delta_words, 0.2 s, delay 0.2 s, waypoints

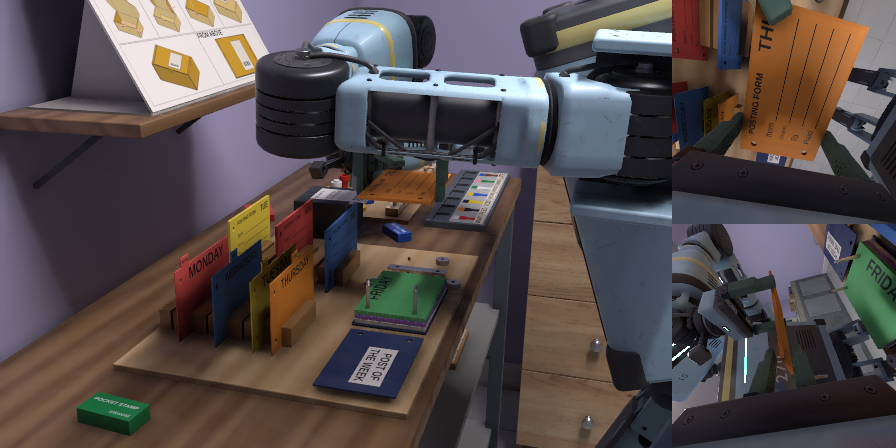R 94 308 1213, 38 0 -92, 0 100 0, 22. L 91 302 1090, 0 100 0, 95 0 -31, 104. Base. Camera 1357, 0 31 95, 100 0 0

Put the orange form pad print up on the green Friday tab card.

R right 5 away 47 tipaway 4 ccw 3 tipleft 4 L down 35 tipaway 0 close 10 B500500500
